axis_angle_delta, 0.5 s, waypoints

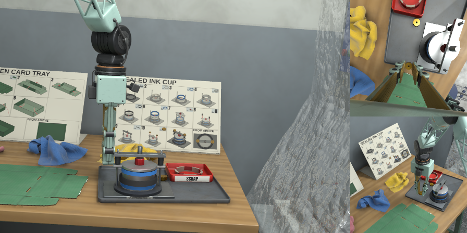R 734 -435 82, 1 -1 -100, -98 -21 -1, 26. Camera -554 -596 451, 98 -2 -18, -1 -100 7

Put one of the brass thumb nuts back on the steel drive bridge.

position: -6.4 -2.7 8.2; rotation: 0.02 0.03 1.00 20.5; gripper: 2.0
